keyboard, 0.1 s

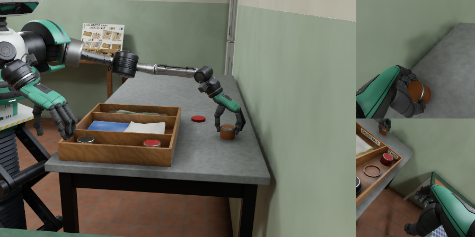R -309 336 873, 1 100 0, 100 -1 -10, 63, tips 15 8 125, 21 86 126, 3 86 125, -12 86 122, -27 88 109. L 198 450 1243, 0 100 -1, -96 1 27, 49, tips 15 -14 124, 21 -79 126, 4 -78 126, -12 -71 121, -27 -74 110. Base. Camera 1325, 1 32 95, 100 -3 0

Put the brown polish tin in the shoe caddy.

L> a3 r13 x15 thumb 0 3 0
